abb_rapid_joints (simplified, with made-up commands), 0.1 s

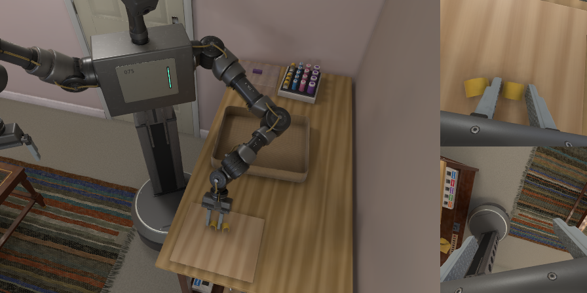R joints -18 139 29 107 -76 44 133, 431 -428 471, 0 0 -100, 0 -100 0, 110. L joints 64 31 -89 96 -47 -35 -78, 570 126 37, 41 -28 -87, -57 -82 -1, 36. Torso joints 858. Base. Camera 1152 -29 1194, -63 19 -75, 29 96 1
T_ROB_R: MoveAbsJ [-17.9,139.0,28.8,106.9,-75.6,44.0,133.2], v10, fine, tool0;
T_ROB_R: g_MoveTo 110.0;
T_ROB_L: MoveAbsJ [63.6,31.3,-89.5,96.5,-46.6,-34.5,-78.2], v10, fine, tool0;
T_ROB_L: g_MoveTo 36.3;
Set_torso [857.5];
Set_base [0.0,0.0,0.0];

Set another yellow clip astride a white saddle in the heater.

T_ROB_L: MoveAbsJ [63.7,31.3,-89.4,96.3,-46.6,-34.4,-78.2], v20, fine, tool0;
T_ROB_L: g_MoveTo 23.3;
Set_base [-0.1,-0.2,0.0];
